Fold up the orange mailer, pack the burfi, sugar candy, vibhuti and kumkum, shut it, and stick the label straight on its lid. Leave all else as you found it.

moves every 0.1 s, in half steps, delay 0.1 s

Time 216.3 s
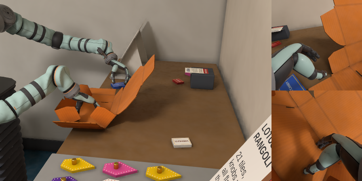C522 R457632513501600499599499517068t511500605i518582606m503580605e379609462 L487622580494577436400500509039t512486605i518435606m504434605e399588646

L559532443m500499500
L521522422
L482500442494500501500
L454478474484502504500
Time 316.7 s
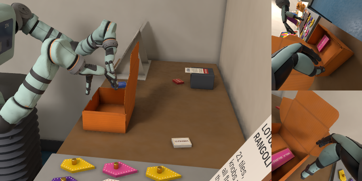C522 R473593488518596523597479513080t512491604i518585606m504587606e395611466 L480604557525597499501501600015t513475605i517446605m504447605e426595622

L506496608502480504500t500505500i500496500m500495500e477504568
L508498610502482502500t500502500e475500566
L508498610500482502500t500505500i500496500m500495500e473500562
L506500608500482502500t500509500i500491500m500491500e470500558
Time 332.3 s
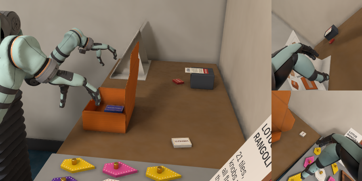C522 R464582437513596525599486503080t512491604i518585606m504587606e392601419 L470605610539591514414541470054t513494605i518427605m503427605e378624602

B526497497
B539494496
B549492495
B554491494
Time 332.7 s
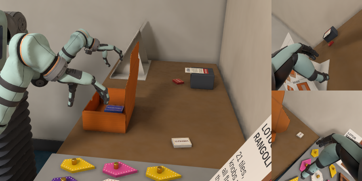C522 R472581435514596524599486502080t512491604i518585606m504587606e401601415 L480605607539591513414541470054t513494605i518427605m503427605e390624597

B555490494
B553491495
B547493495
B537494496
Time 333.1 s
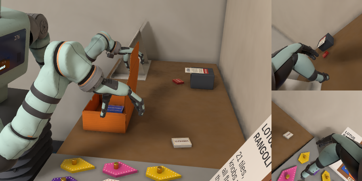C522 R495582423513596524599486500080t512491604i518585606m504587606e422601405 L506605595539591513413541472054t513494605i518427605m503427605e413624588

B525496497
B512498499
hold
hold
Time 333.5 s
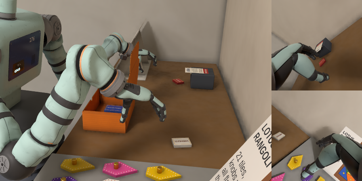C522 R506582417513596524599486499080t512491604i518585606m504587606e432601400 L518606589539591512413541473054t513494605i518427605m503427605e425624584

hold
hold
hold
hold
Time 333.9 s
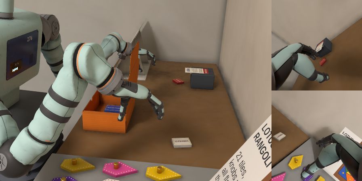C522 R504581418514596524599486499080t512491604i518585606m504587606e432601400 L517605590539591512413541473054t513494605i518427605m503427605e425624584

hold
hold
hold
R526510535500498502500 L532520526494496510500
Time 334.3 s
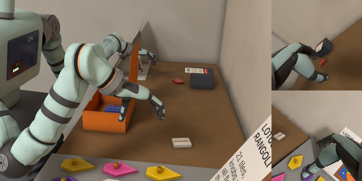C522 R505581418514596524599486499080t512491604i518585606m504587606e432601400 L517605590539591512413541473054t513494605i518427605m503427605e425624584

R554524568501496504500 L564542552486494521500
R565528582499496506500e544498562 L575550562485492526500
R563526585499496506500e542496563 L573548564485492524500
R559526584501496504500e539490559 L573544564485492524500
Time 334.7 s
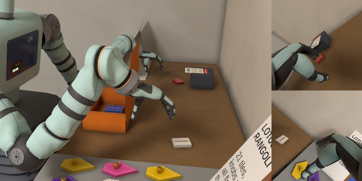C522 R514586429510596525599489501080t512491604i518585606m504587606e438600409 L528613598526596506410527467054t513494605i518427605m503427605e435620586

R556526582501498504500 L571538565486492521500
R558526582501498504500 L571530565491494514500
R558530582501496504500 L567522563495498507500
R556538580501496504500e531470532 L542510542
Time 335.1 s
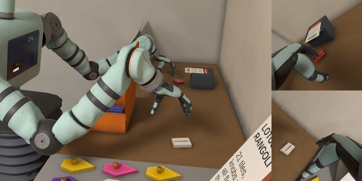C522 R528593448504597525600494504080t512491604i518585606m504587606e447597421 L544623612510599497409508460054t513494605i518427605m503428605e451609590

R551546575501496504500e528466516
R539560565500496502500e519474514
R526576556500496502500e511482514
R514588548502498502500e504492511
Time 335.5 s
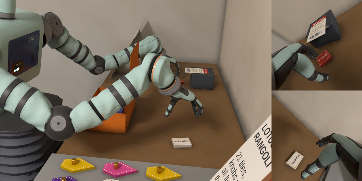C522 R539604464499597525600499508080t512491604i518585606m504587606e453591426 L549625618509600496409507460054t513494605i518427605m503428605e456604592

R506588538e500504510
R500554518
R497516505500500500500
R496500499
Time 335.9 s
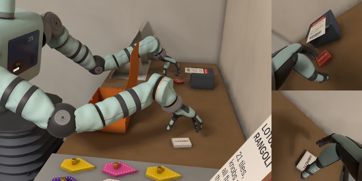C522 R542621473498597526600500508080t512491604i518585606m504587606e453591428 L549625618509600496409507460054t513494605i518427605m503428605e455604592

hold
hold
hold
hold
R499496496
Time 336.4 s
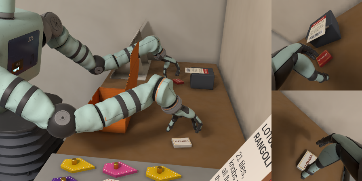C522 R542621473497597526600500508080t512491604i518585606m504587606e453591428 L549625618509599496409507460054t513494605i518427605m503428605e455604592

hold
hold
hold
R496514499497500497500 L508504510500498500500
R496530499495500495500 L521514522498498500500
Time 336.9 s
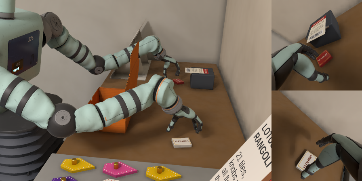C522 R542621472497597526600500508080t512491604i518585606m504587606e453591428 L549625618509599496409507460054t513494605i518427605m503428605e456604592

R496534501495502495500 L526518525496500501500
R496532501495502495500 L525514523
R496528499 L517510511500500500500
R497522497 L508508498
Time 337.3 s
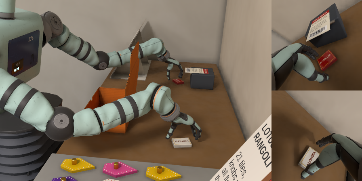C522 R542629473501598522600497508080t512491604i518585606m504587606e451594429 L555630623508599494409505460054t513494605i518427605m503428605e461598593

R497512497500500498500 L504508491
L504506489
L501502494
hold
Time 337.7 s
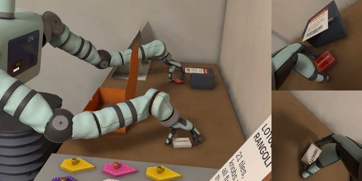C522 R542632472502598521600496508080t512491604i518585606m504587606e450595429 L557632622508599494409505459054t513494605i518427605m503428605e462597592

L498496498
Rt500503501i500499500m499498500 Lt500497500i500503500m500503500
Rt500508501i500494500m500493500 Lt500492500i500509500m500505500
Rt500511501i500491500m500489500 Lt500490500i500507500m500505500
Rt500511500m500489500 Lt500495500i500505500m500505500
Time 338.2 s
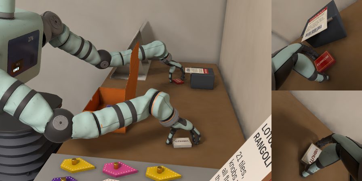C522 R542632472502598521600496508076t513495605i518582606m504585606e450595430 L557632622508599494409505459049t513492605i518430605m503430605e462597592

Rt500502500i500501500m500501500 Lt500496500i500504500m500505500
Rt500515500i499493500m500495499 Li500502500m500501500
Rt502532496i499480499m500489499 Lt501483497i500511498m500505499
Rt503543490i499472496m500484498 Lt503469490i499520495m500509497
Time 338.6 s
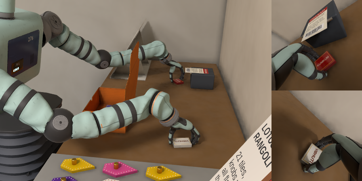C522 R542632472502598521600496508061t513503605i518576606m504578605e450595430 L557632622508599494409505459038t513487605i518436605m503435605e462597592

Lt503465487i499524493m500512496
Rt503540488i500472495m500486498 Lt503472491i499520494m501509497
Rt502537490i500474495 Lt502479494i500516496m501507498
Rt501532493i500478497m500488499 Lt501485497i501511498m501504499
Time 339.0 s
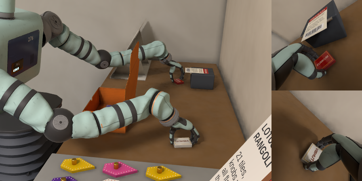C522 R542632472502598521600497508052t513508605i518573606m504574605e450595430 L557632622508599494409505459033t513483604i517437605m503436605e462597592

Rt501525496i499484498m500492499 Lt500490498i501508499m500502500
Rt500517498i499489499m500495499 Lt500494499i500505499m500501500
Rt500511499i500493500m500496500 Lt500496499i500504499m500501500
Rt500507500i500495500m500497500 Lt500497500i500503500m500501500
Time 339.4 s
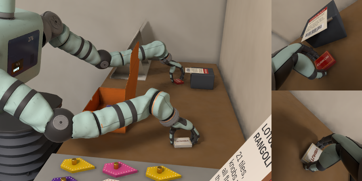C522 R542632472502598521600497508053t513507605i517574606m504574605e450595430 L557632622508599494409505459035t513484604i518437605m504435605e462597592

Rt499505500i500496500m500498500 L495494497t500495499i500505499
Rt500507500i500494500m500497500 Lt501489498i499508499m500503499
Rt500513499i500491500m500495500 Lt501484497i499510498m500505499
Rt501522497i500485499m500492499 Lt502484497i499510498
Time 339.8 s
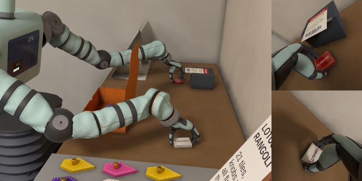C522 R542632472502598521600496508055t513506605i518574606m504575605e450595430 L557632622508599494409505459036t513485604i518437605m504435605e462598592

Rt501524497i500484499 Lt502483497i500512498m500506499
R498486498m500491499 L493494497t502484497
R498466500t500520498i499487499m500492499 L482490494t501485497
R495444485t500517498i499489499m500493499 L476486491t501487497i499509498m500504499
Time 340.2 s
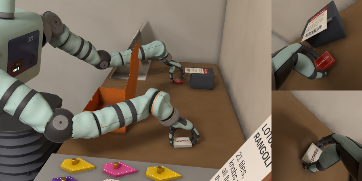C522 R542632472502598521600497508054t513507605i518573606m504574605e450595429 L557632622508599494409505459035t513484604i518437605m504436605e462598592

R490426453t500514499i500490500m500494500 L474484491t501489498i499508499
R483420432t501513499i500492500m500495500 L462478475t501491499i500507499m500503500
R474420426499504496500t501511500i500493500m500496500 L446468446
R462428426498506492500 L432460431500504500500i500506499
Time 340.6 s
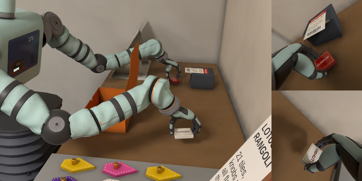C522 R540617464502598521600496508054t513506605i518573605m504574605e450593422 L551629619509599494409506459035t513485604i518437605m503436605e456604592

R445436426497508488500 L426456430502512498500t500491499m500502499
R433444428496510489500t501515499i500491500m500495499 L425454436503522493500t500493499i499505499
R424454432496510489500t501520498i500487499m500493499e448514431 L424452443504532491500i500504499
R421460435497510488500t501522497i499486499 L423452447504536491500
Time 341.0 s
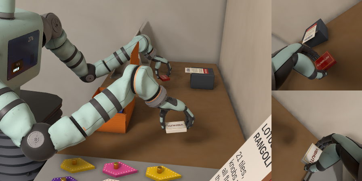C522 R530604448512598518599488501055t513506605i518573605m504574605e442596408 L535620605512599496406510468036t513485605i518437605m503436605e444614589

R419462436497510488500t501521497i499487499 L421450447504536491500t501491499i500506500
R416462434496510489500t501517498i499489499 L421450447504536491500t501489498i500508499m500503500
R417462436496510491500t500514499i500491500m500495500 L422450449504536491500t501488498
R417462436496510491500t500510500i500493500m500496500 L422450449506538491500t501489498
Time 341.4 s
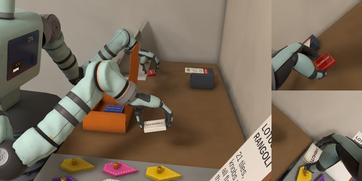C522 R512595434523596514597477494054t513506605i517573605m503573605e428598394 L519610593519598496402519494036t513485605i518437606m503436605e432618592

R417464436497510488500t500508500i500495500m500497500 L422450451506538491500t501491499i499506499
R436472450498506490500t500506500i500496500m500498499 L441460462503528493500t501493499i499505499m500502499e469494519
R469486478t500508500i500495500m500497499 L471480482499514496500t500494499i500504499e489498506
Rt500512499i500493500 Lt500495499m500501499e500500502
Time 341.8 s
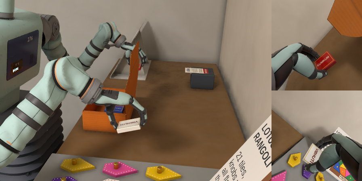C522 R496588421533594511594469488055t513505605i517573605m503574605e412598383 L503600583525597496405526519036t513485605i518437605m503436605e422618597

Rt501514499i500492500m500496500 L502500500t500493499
Rm500495500 Lt501489498i500507499m500503500
Rt501512500 Lt501484497i499510498m500504499
R494496499500502500500t500510500i500493500m500496500 Lt501483497i499511498m500505499
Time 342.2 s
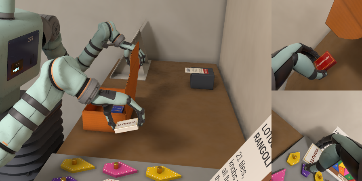C522 R496588420532594510594469488055t513506604i518573605m503574605e411597382 L503600583526597494406526521036t513485604i518437605m503436605e422618597

Rt500509500i500494500 L497496503t501484497
Rt500509500 Lt501486497i500510498
R498496500t500511500i500493500 L498498500t501487498i500509499
Rt500512499 Lt501489498i500508499m500503499
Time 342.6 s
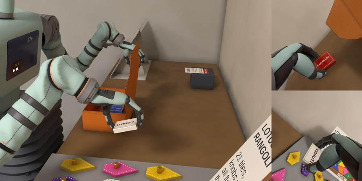C522 R495588420532594510594469488055t513505605i518573605m503574605e411597382 L503600583526596494406526521035t513484604i518437605m503437605e422618597

Rt501513499i500492500
Rm501495499 Lt501491499i500506499m500503500
Rt501511500m501496499 Lt501492499m500502500 B494504502
Rt500510500i499494500 B483512504
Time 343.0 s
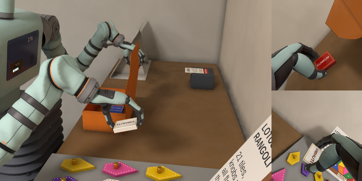C522 R495588420532594510594469488055t513506604i518573605m504574605e411597382 L503600583526596494406526521035t513485604i518437605m503436605e422618597

Rt500508500i499495500m500497500 B472520507
Lt500492499i499505499 B462526510
Rt500510500i500494500 B455530511
Rt501511500m500496500 Lt500493499 B452533512
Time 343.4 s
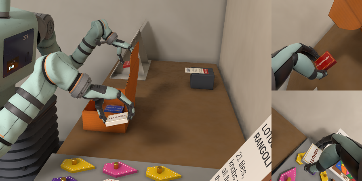C522 R488588432532594511595469490055t513505604i517573605m504574605e404597393 L492600595526597495405526519036t513485605i518437605m503436605e410618608

Rt501512500i500493500 B452533513
Lt501491499i500506499 B454531512
L502498498i500507499 B460528510
Rt500513499i500492500 Lm500503499 B468522508
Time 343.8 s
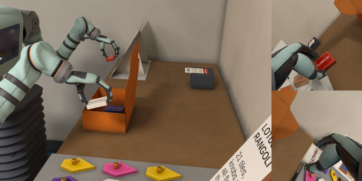C522 R472587455532594512595469493055t513505605i518573605m504574605e391597412 L470600618526596496405526515036t513485605i517437605m503436605e389618627

Rm500495499 B479514505
Rt501514499 B491507502
Rt501513499
Rt501511500i499493500m500496500
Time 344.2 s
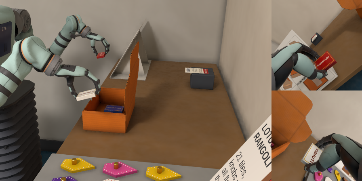C522 R464587466532594512595469495055t513506605i518573605m504574605e384597421 L459600629526596496405527513035t513485605i518437605m503437605e379618636

Rt500510500
Ri500494500 L492496503500500500500
Lt500492499i500505499m500502500
Rt500513499i500492500m500496499
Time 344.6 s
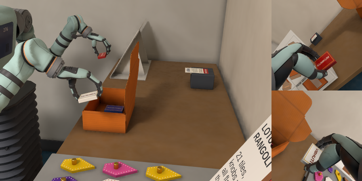C522 R465588465531594512595469495055t513505605i517573605m504574605e384597421 L461600628526597496404526514035t513485605i518437605m503437605e379618636

hold
hold
Rt501512500
R499498504t501510500i500493500
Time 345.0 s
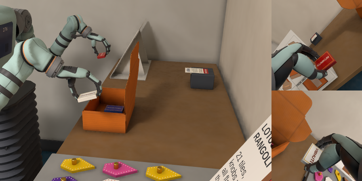C522 R465588465531594512595469495055t513506604i518573605m504574605e384597421 L460600628526597496404526514036t513485605i518437605m503436605e379618636

R505506538t501509500i500494500
R514518575t500510500
R521524594500500502500t500512500i499493500
R521524596503500504500
